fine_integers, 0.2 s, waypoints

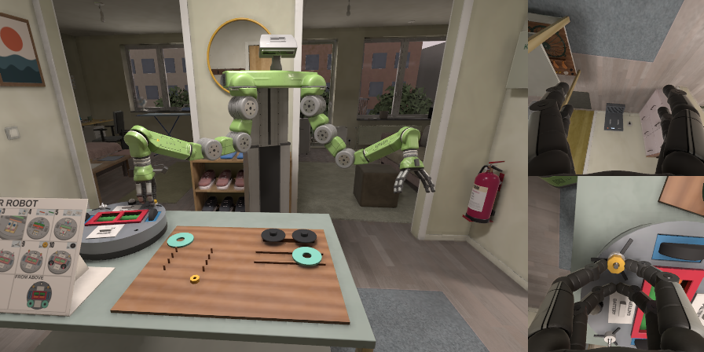R 264 -660 94, 0 0 -100, 99 -15 0, 20, tips 19 -18 146, 18 19 147, -18 7 143, -18 -7 143. L 550 454 73, 41 -14 -90, 32 95 0, 126, tips 18 74 147, 18 -74 147, -18 -74 147, -18 74 147. Base. Camera 1327 -557 506, -89 33 -31, 35 94 -1
26366,-66027,9410,23787,20442,25,2045,1859,-1778,14646,1842,1868,14675,-1842,651,14292,-1842,-700,14310,54998,45412,7329,4419,26584,-1027,12610,1842,7399,14658,1842,-7403,14656,-1842,-7402,14656,-1842,7406,14654,0,0,0

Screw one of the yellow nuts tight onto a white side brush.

25637,-65672,9482,27766,14626,21,589,1875,-877,14327,1742,374,14170,-1842,396,14142,-1842,-440,14179,54996,45416,7330,4421,26586,-1035,12610,1842,7401,14657,1842,-7402,14656,-1842,-7401,14656,-1842,7408,14653,-1,11,0
